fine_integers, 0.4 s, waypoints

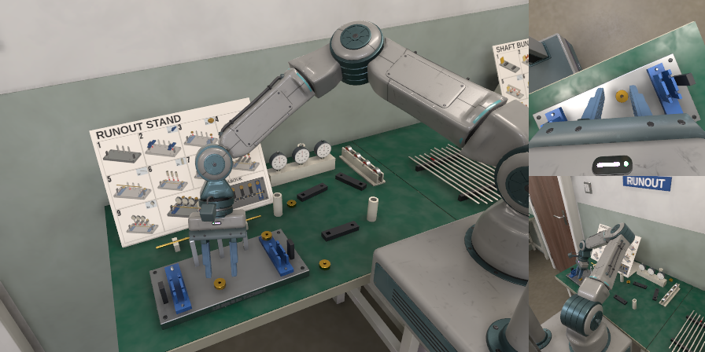R 318 470 78, -38 15 -91, 31 95 3, 41. Base. Camera -246 560 668, 79 -28 -55, -37 -93 -6
31793,47008,7773,-4218,-26918,-1300,4070,0,0,0

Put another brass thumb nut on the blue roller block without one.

32157,47156,7439,6473,-28825,301,4070,2,4,0
